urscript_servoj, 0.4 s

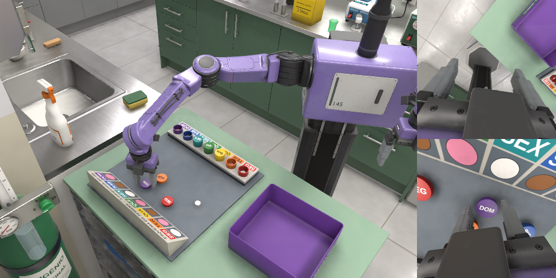R joints 106 79 58 59 -51 -92 7, 438 -681 925, -1 0 -100, -5 -100 0, 49. L joints 155 2 37 82 12 -95 65, 487 44 1206, 0 0 -100, 0 -100 0, 94. Torso joints 781. Base. Camera 1191 -340 1845, -73 -12 -67, -17 98 1
servoj([1.8424, 1.3862, 1.0070, 1.0227, -0.8909, -1.6137, 0.1274]) # right
rq_move(122) # right
servoj([2.7049, 0.0313, 0.6414, 1.4268, 0.2120, -1.6517, 1.1381]) # left
rq_move(0) # left
set_torso([0.781])
set_base([0.000, 0.000, 0.0000])

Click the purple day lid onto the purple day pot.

servoj([1.8214, 1.3751, 0.9968, 1.0088, -0.8830, -1.5817, 0.1060]) # right
rq_move(176) # right
set_base([0.000, 0.000, -0.0005])
